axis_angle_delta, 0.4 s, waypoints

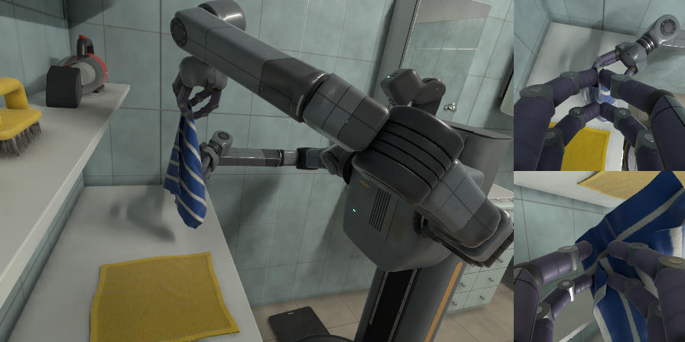R 612 -329 1059, 64 73 -25, -75 66 0, 17, tips 22 -17 176, 22 19 176, -22 19 176, -22 -19 176. L 595 -232 1306, 12 -66 -75, -99 -17 0, 0, tips 22 7 177, 22 -11 177, -22 -5 177, -22 7 177. Camera 690 588 1445, -32 -88 -35, -95 30 11

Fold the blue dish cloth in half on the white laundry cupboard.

right position: 0.0 0.0 0.0; gripper: 0.0; thumb: 0.0 1.0 0.0; index: 0.0 -0.8 0.0; middle: 0.0 -0.9 0.0; ring: 0.0 0.8 0.0
left position: 0.0 0.0 0.0; gripper: 0.0; thumb: 0.0 -2.8 -1.7; index: 0.0 4.1 -2.5; middle: 0.0 3.8 -2.4; ring: 0.0 -3.7 -2.3
